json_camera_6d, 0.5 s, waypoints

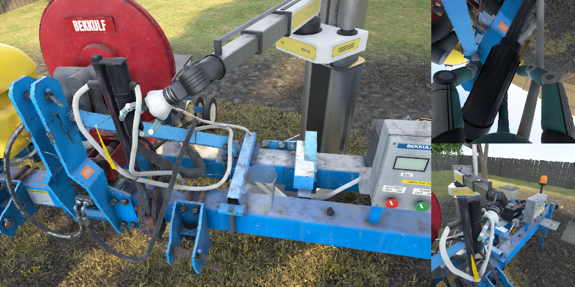R -259 -69 1013, -81 46 37, -5 58 -81, 65, tips 0 -48 147, 29 18 146, -34 20 147. Camera 925, -9 -81 -58
{"arm": {"position": [-0.259, -0.069, 1.013], "rotation": [0.586, 0.677, 0.445, -0.049, 0.579, -0.814], "gripper": 0.065, "thumb": [0.000, -0.048, 0.147], "index": [0.029, 0.018, 0.146], "middle": [-0.034, 0.020, 0.147]}}

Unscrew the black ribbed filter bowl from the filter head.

{"arm": {"position": [-0.253, -0.071, 1.015], "rotation": [0.554, 0.556, 0.620, 0.358, 0.513, -0.780], "gripper": 0.104, "thumb": [0.000, -0.061, 0.147], "index": [0.049, 0.028, 0.147], "middle": [-0.052, 0.030, 0.146]}}
